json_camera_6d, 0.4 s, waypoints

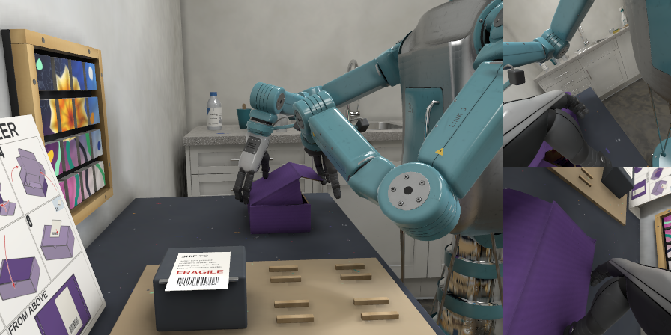R 10 47 1055, 7 75 66, -52 59 -62, 85, tips 14 -3 124, 19 98 125, 4 96 125. L 182 40 957, 27 92 29, 7 28 -96, 83, tips 15 2 125, 21 -96 125, 7 -95 125. Base. Camera 322, -2 -98 -18
{"right": {"position": [0.010, 0.047, 1.055], "rotation": [0.849, 0.302, -0.433, -0.524, 0.588, -0.616], "gripper": 0.085, "thumb": [0.014, -0.003, 0.124], "index": [0.019, 0.098, 0.125], "middle": [0.004, 0.096, 0.125]}, "left": {"position": [0.182, 0.040, 0.957], "rotation": [0.960, -0.281, -0.015, 0.067, 0.280, -0.958], "gripper": 0.083, "thumb": [0.015, 0.002, 0.125], "index": [0.021, -0.096, 0.125], "middle": [0.007, -0.095, 0.125]}, "base": [0.000, 0.000, 0.000]}

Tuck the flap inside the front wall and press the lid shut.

{"right": {"position": [0.011, 0.048, 1.054], "rotation": [0.862, 0.292, -0.414, -0.501, 0.606, -0.617], "gripper": 0.083, "thumb": [0.016, -0.003, 0.125], "index": [0.023, 0.094, 0.126], "middle": [0.004, 0.096, 0.126]}, "left": {"position": [0.161, 0.057, 0.959], "rotation": [0.972, -0.237, 0.010, 0.076, 0.274, -0.959], "gripper": 0.083, "thumb": [0.016, 0.002, 0.124], "index": [0.021, -0.095, 0.125], "middle": [0.003, -0.097, 0.124]}, "base": [0.000, 0.000, 0.000]}
